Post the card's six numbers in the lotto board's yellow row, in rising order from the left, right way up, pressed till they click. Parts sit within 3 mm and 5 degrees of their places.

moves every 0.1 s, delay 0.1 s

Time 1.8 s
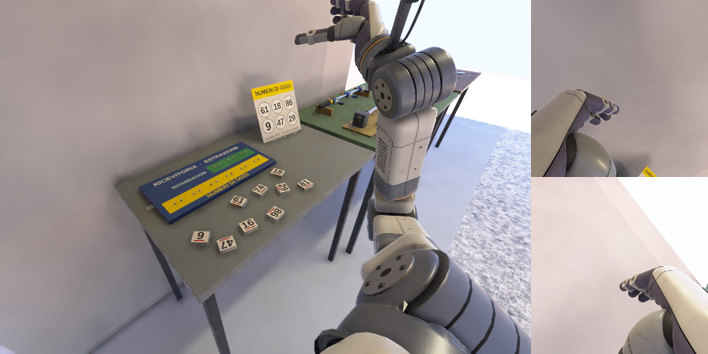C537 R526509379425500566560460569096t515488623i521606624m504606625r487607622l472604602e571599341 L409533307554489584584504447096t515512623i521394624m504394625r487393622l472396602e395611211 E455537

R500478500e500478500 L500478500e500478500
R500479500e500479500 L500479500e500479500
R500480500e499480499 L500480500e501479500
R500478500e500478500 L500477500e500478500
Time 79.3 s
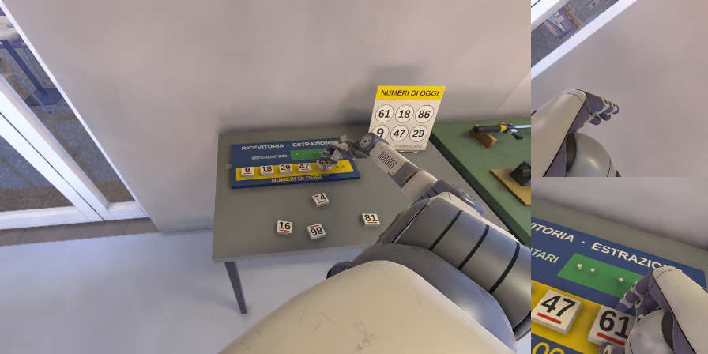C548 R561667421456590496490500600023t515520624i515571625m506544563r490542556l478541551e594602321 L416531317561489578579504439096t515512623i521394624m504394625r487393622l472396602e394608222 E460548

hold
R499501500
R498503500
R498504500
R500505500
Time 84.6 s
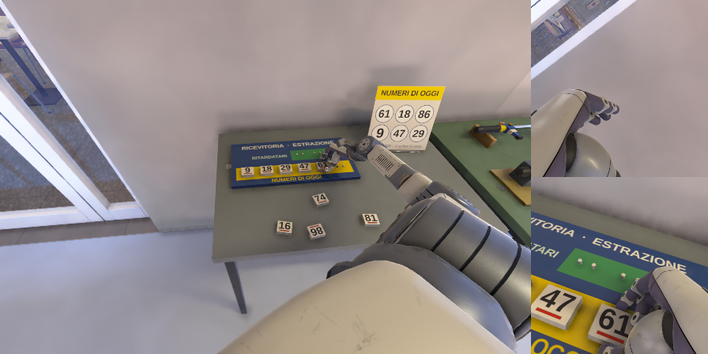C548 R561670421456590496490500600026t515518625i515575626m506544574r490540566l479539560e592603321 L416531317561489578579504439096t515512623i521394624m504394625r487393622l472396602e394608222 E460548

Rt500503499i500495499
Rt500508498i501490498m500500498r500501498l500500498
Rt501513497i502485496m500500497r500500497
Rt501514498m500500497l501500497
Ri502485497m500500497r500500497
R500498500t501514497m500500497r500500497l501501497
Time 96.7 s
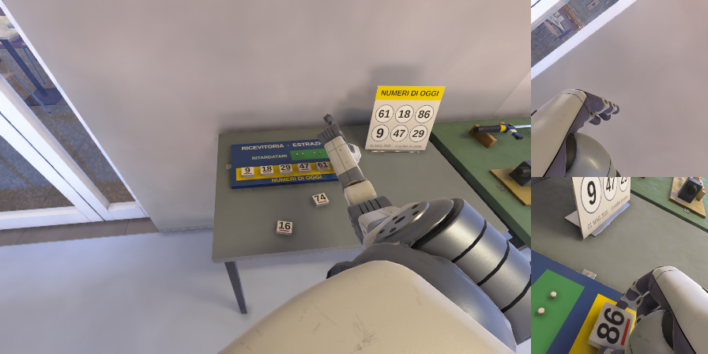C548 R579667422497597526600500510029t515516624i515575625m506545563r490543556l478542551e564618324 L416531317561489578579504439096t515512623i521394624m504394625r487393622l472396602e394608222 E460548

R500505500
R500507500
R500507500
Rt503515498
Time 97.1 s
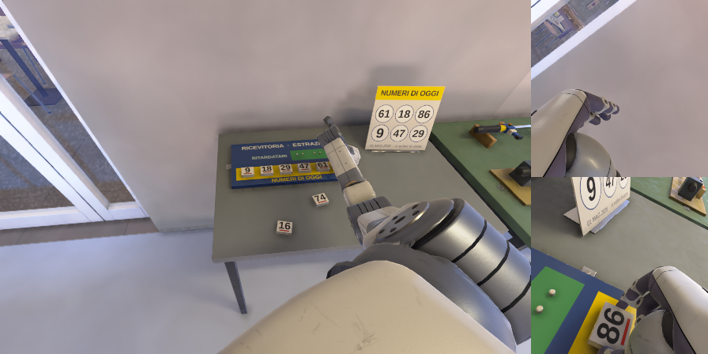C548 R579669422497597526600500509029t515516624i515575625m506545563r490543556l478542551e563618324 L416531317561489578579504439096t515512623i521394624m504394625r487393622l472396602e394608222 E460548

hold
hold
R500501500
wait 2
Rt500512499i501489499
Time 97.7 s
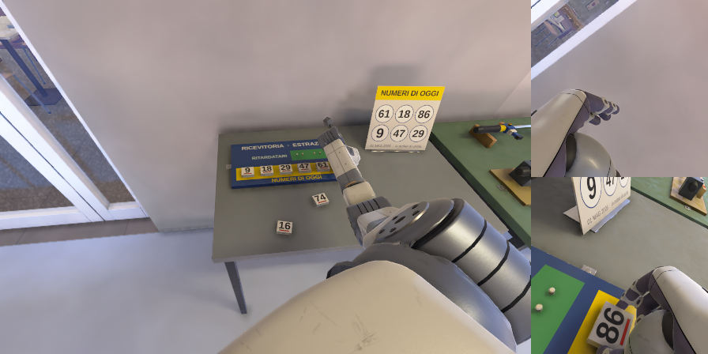C548 R579670422497597526600500510030t516515624i515576626m506545563r490543556l478542551e563619324 L416531317561489578579504439096t515512623i521394624m504394625r487393622l472396602e394608222 E460548

Rt500504500i500496500
Rt500499500i500501500
Rt500497500i500503500
Rt500495500i500505500
Rt499494500i500507500m500499505r500499502l500499501
Rt499497500i500505500m500499506r500498506l501498505
Rt499500500m500500506r500499505l500499504
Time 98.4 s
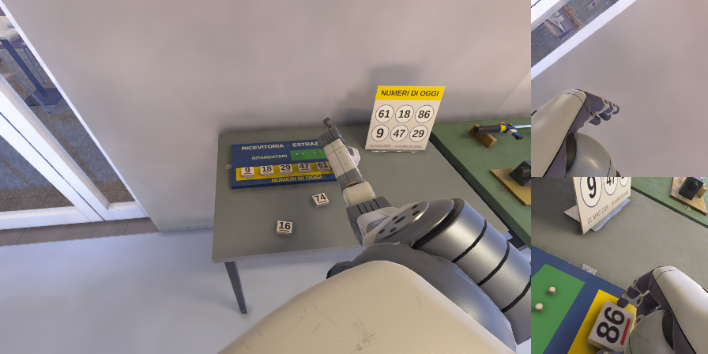C548 R579670422497597526600500510038t516510624i515582626m506544565r490542557l478541552e563619324 L416531317561489578579504439096t515512623i521394624m504394625r487393622l472396602e394608222 E460548

R500499500m500500506r500499503l500499503
R500494500m500500506r500500502l500500502
R501489500r500500502e506498501
R504488501r500500502
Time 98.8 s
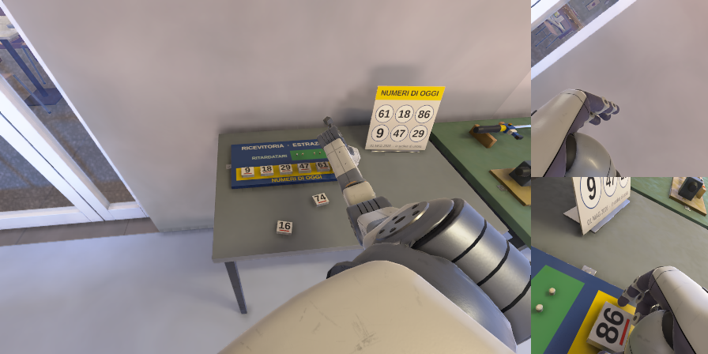C548 R579669422497597526600500509038t515510624i515583626m506544573r490541562l478540556e563619324 L416531317561489578579504439096t515512623i521394624m504394625r487393622l472396602e394608222 E460548

R509491502r500500502l500500502
R517495503r500500502
R522499503r500500502
R519504502l501500501
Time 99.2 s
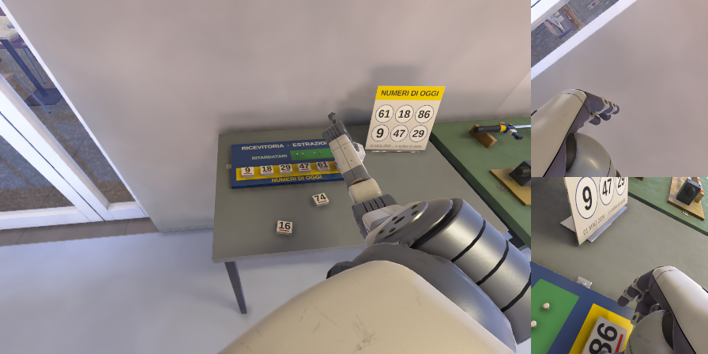C548 R584665423498597526600500509038t515510624i515583626m506544574r490541565l478540558e566617324 L416531317561489578579504439096t515512623i521394624m504394625r487393622l472396602e394608222 E460548

R512508501
R505513500l501499501
R501517499
R499522499
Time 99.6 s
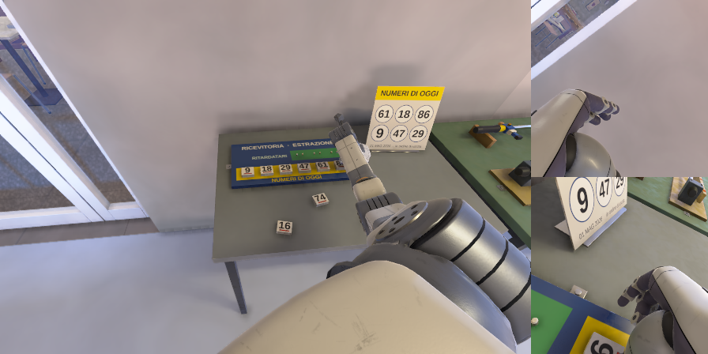C548 R589667424497596527600501510041t515508624i515583626m506544574r490541566l479539559e568616326 L416531317561489578579504439096t515512623i521394624m504394625r487393622l472396602e394609223 E460548

R499525500t499503500
R499525501t499504501
R499523501t498504501
R499514501t498505501
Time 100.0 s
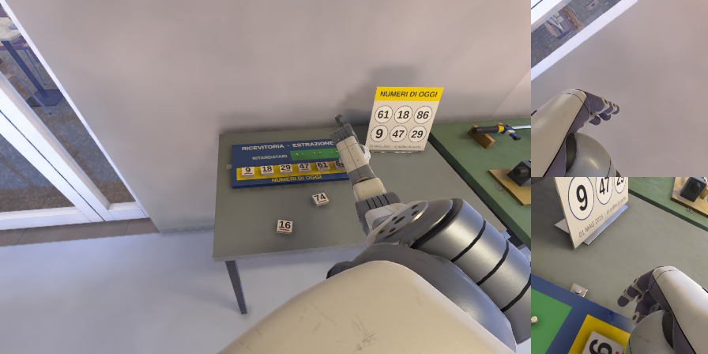C548 R589668425495596528599503510041t516508624i515583626m506544574r490541566l479539560e568616327 L416531317561489578579504439096t515512623i521394624m504394625r487393622l472396602e395609224 E460548

R498504501t498506501
R496498501t497506501
R493494500t497505500
R484494498
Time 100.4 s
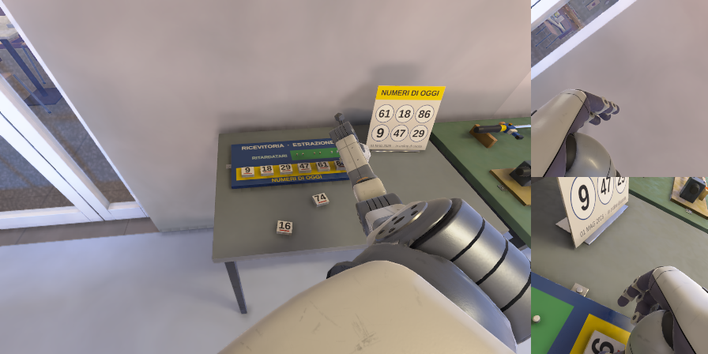C548 R588666423496597526600502510037t514511625i515583626m506544574r490541566l479539560e568616324 L416531317561489578579504439096t515512623i521394624m504394625r487393622l472396602e394608221 E460548

R477497497t500500499
R478503497t501497500
R486508499
R494511501
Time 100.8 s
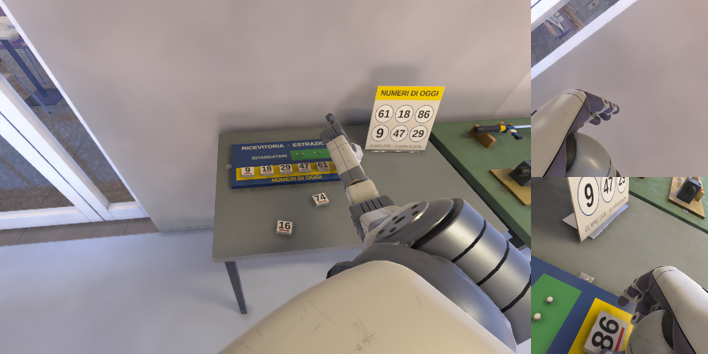C548 R580666423497597526600500510036t514512624i515583626m506544574r490541566l479539560e565618325 L416531317561489578579504439096t515512623i521394624m504394625r487393622l472396602e394608222 E460548

R499511501t501499500
R500507500
R500503499
hold
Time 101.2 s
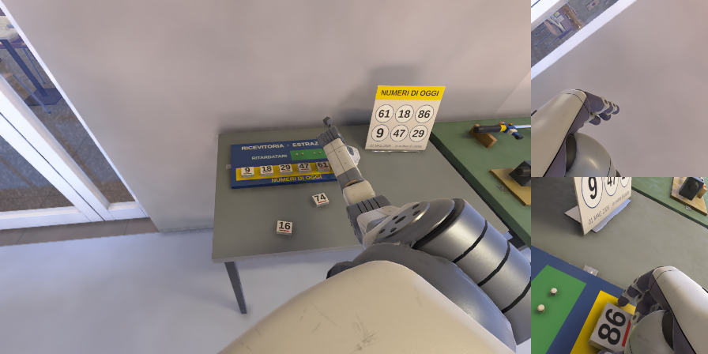C548 R579670422497597526600500509038t515511625i515583626m506544574r490541566l479539560e563618324 L416531317561489578579504439096t515512623i521394624m504394625r487393622l472396602e394608222 E460548

hold
hold
Rt500504500i500495500
hold
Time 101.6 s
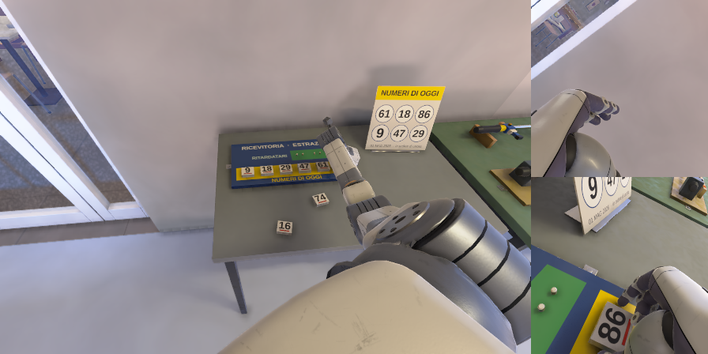C548 R579670422497597526600500509038t515511625i515583626m506544574r490541566l479539560e563618324 L416531317561489578579504439096t515512623i521394624m504394625r487393622l472396602e394608222 E460548

Rt500504500
Rt500504500i500495500
hold
Rt500501500i500498500
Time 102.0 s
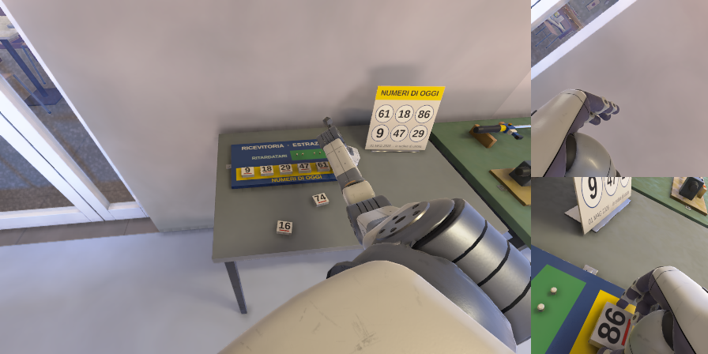C548 R579670422497597526600500510031t515515625i515577626m506544574r490541566l479539560e563618324 L416531317561489578579504439096t515512623i521394624m504394625r487393622l472396602e394608222 E460548

Rt500506499i500493499m500500499r500500499l500500499
Rt501512498i501488498m500500497r500500497l500500497
Rt501514498i502486498l501500497
Rt501516497i502485497m500500497r500500497
R500499500m500500497r500500497l501501497
R500497500i501485497m500500497
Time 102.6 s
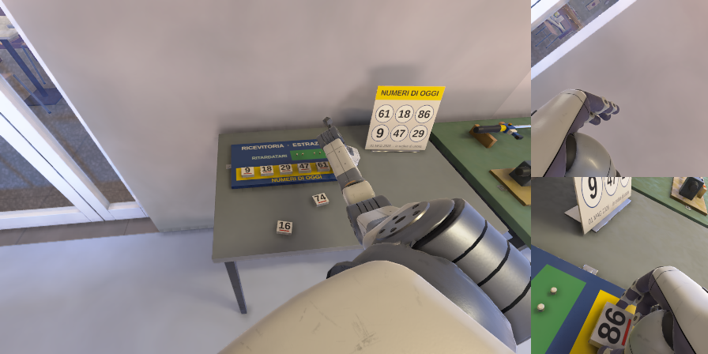C548 R579670422497597526600500509029t515516624i516576625m506544571r490541563l479539557e563618324 L416531317561489578579504439096t515512623i521394624m504394625r487393622l472396602e394608222 E460548

R500496500m500500497r500500497
Rm500500497r500500497l500500498
hold
Rt501515498m500500497r500501497l500500498
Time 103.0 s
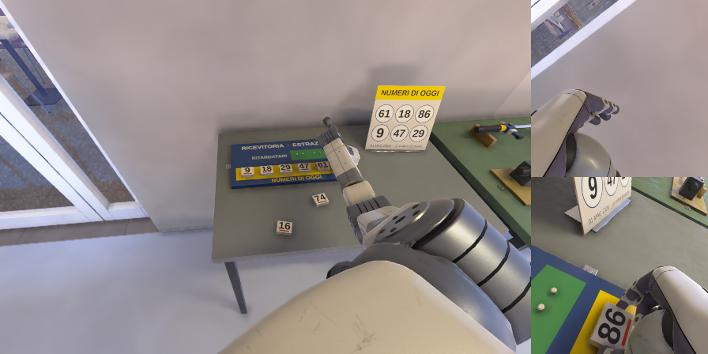C548 R579670422497597526600500509029t515516624i515575625m506544568r490541560l479540554e563618324 L416531317561489578579504439096t515512623i521394624m504394625r487393622l472396602e394608221 E460548

hold
Rt501511499i501489499r500501499
R500498500t500504500i500496500m500500501r500500501
R500497499t500499500i500501500r500499501l500500501
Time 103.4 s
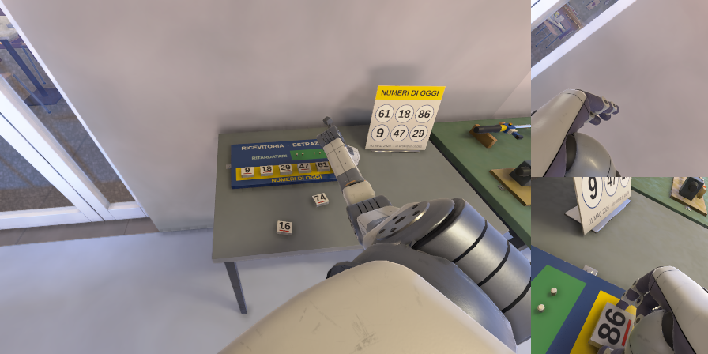C548 R579670422497597526600500509029t515516624i515576626m506544564r490541557l479540552e563618324 L416531317561489578579504439096t515512623i521394624m504394625r487393622l472396602e394608221 E460548

R500491499t500497500i500503500r500499501
R500483498t501495500i501505500m500500501
R498471494t501488500i501514500m500500504r500500502l500499502e510500496
R497463487t500490500i500512500m500500506r500498503l501498503
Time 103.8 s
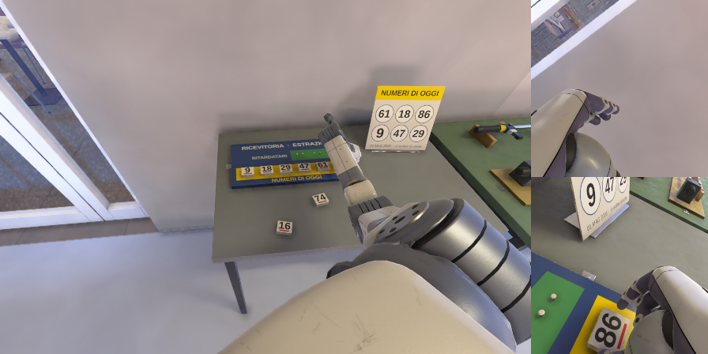C548 R579665422498596526600500509035t515511625i515580626m506544566r491540558l479540553e564618324 L416531317561489578579504439096t515512623i521394624m504394625r487393622l472396602e394608222 E460548

R494460476t500494500m500500506r500500505l500499505
R492463465m500500505
R489469456r499501503
R488473453r499500502l500500501
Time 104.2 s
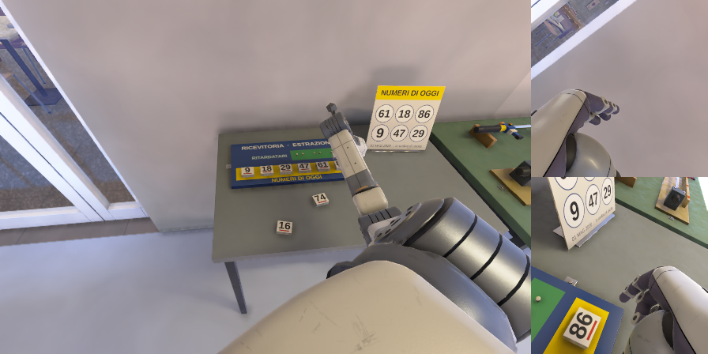C548 R577651414498596526600500510049t515503625i515590626m506544572r491540563l479538557e569621318 L416531317561489578579504439096t515512623i521394624m504394625r487393622l472396602e394608222 E460548

R488479455r500500502l501500501e510510474
R490482461r500500502e509507478
R493488471l500501501
R495493481
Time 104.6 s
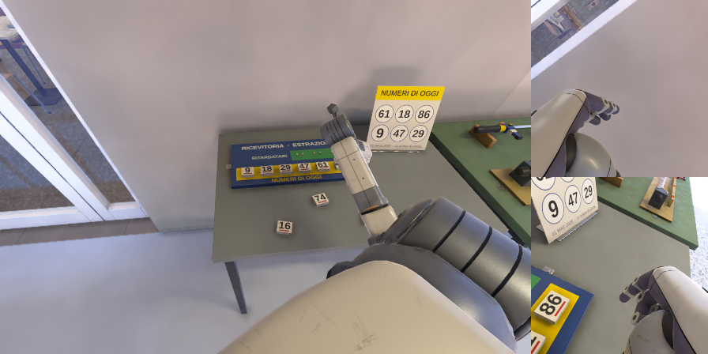C548 R573641396498596527600500510049t515503625i515590626m506544574r490540565l479538559e574625307 L416531317561489578579504439096t515512623i521394624m504394625r487393622l472396602e394608222 E460548

R497497491
hold
hold
hold
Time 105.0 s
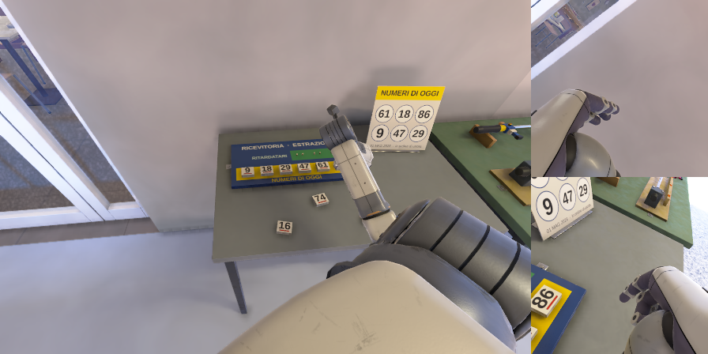C548 R571639391498596526600500510049t515503625i515590626m506544574r490540566l478539559e574626304 L416531317561489578579504439096t515512623i521394624m504394625r487393622l472396602e394608222 E460548

hold
hold
hold
hold
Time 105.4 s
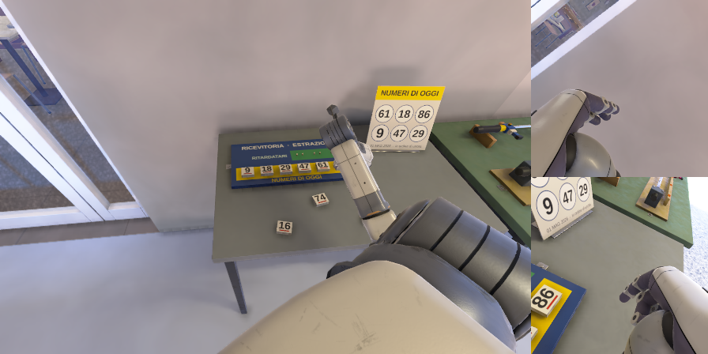C548 R571639391497597526600500510049t515503625i515590626m506544574r490540566l478539559e574626304 L416531317561489578579504439096t515512623i521394624m504394625r487393622l472396602e394608222 E460548

hold
hold
hold
hold
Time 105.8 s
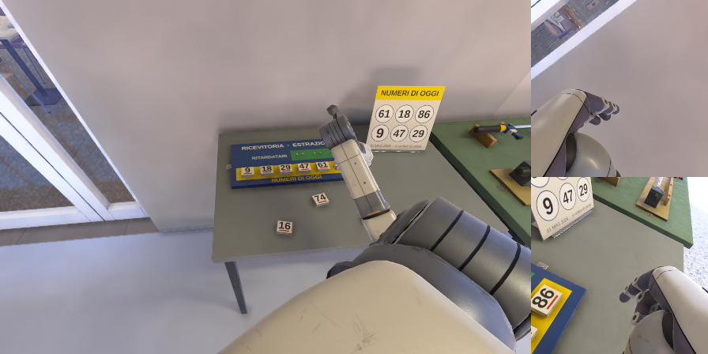C548 R571639391497597526600500510049t515503625i515590626m506544574r490540566l478539559e574626304 L416531317561489578579504439096t515512623i521394624m504394625r487393622l472396602e394608222 E460548

done
